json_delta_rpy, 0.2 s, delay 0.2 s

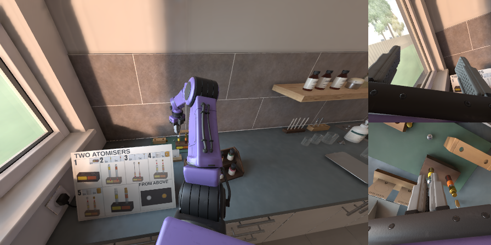R 294 -717 154, 5 -3 -100, -56 -83 -1, 8. L 343 143 593, 52 -82 23, -66 -56 -50, 94. Base. Head -75 33. Camera 73 -86 648, 22 -81 -54, -96 -26 0

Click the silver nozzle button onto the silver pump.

{"right": {"grip": 0.06}}
